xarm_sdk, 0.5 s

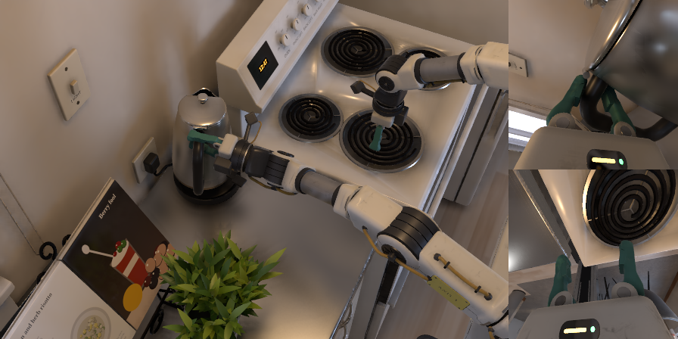R 484 -238 123, 0 0 -100, 0 -100 0, 72. L 809 54 236, 99 11 7, 9 -15 -99, 19. Camera 280 748 1290, 29 -52 -80, -89 -46 -2
right.set_servo_cartesian([483.6, -238.0, 123.4, -180.0, 0.1, -0.1])
right.set_gripper_position(850)
left.set_servo_cartesian([808.6, 53.9, 236.2, -85.9, -8.8, -84.2])
left.set_gripper_position(221)

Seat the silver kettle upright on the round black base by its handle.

right.set_servo_cartesian([482.8, -238.0, 123.7, -180.0, 0.2, -0.1])
left.set_servo_cartesian([813.2, 56.7, 214.4, -88.8, -13.1, -83.5])
left.set_gripper_position(0)
